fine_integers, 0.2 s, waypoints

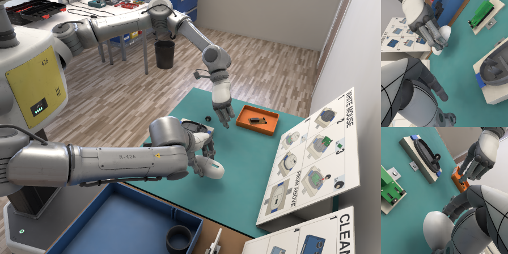R 725 -98 58, 38 -2 -92, 20 98 7, 52, tips 13 16 134, 26 83 135, 7 84 135, -11 46 60. L 764 116 74, 42 0 -91, -8 100 -4, 13, tips 15 -30 134, 16 -71 136, 7 -47 80, -11 -44 71. Base. Camera 782 -653 661, -15 76 -64, 97 23 5
72488,-9762,5844,2947,27310,376,5163,1285,1556,13387,2572,8283,13536,697,8394,13546,-1110,4646,5955,76438,11646,7416,-1261,27004,-268,1269,1524,-3048,13433,1604,-7143,13578,705,-4732,8002,-1078,-4369,7091,0,0,0

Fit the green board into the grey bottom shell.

72485,-9747,5853,2944,27305,357,3645,1385,3855,12988,2454,7277,13418,609,7379,13330,-1111,4639,5953,72947,7720,7811,155,27055,-586,1271,1488,-3039,13432,1580,-7135,13576,698,-4743,8023,-1076,-4368,7101,1,0,0
